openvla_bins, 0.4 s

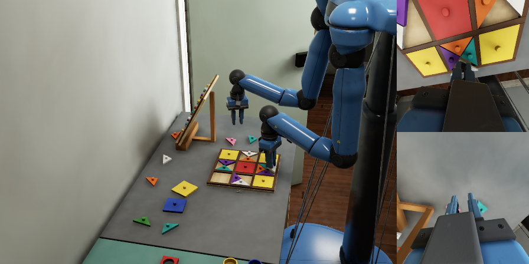R 185 -51 2137, 4 87 48, 99 -11 11, 25. L 297 130 1834, 11 88 46, 63 -42 65, 10. Base. Camera 1858, -4 -87 -48

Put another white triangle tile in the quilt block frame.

128 128 128 128 128 128 69 129 131 130 129 128 128 0 128 128 128
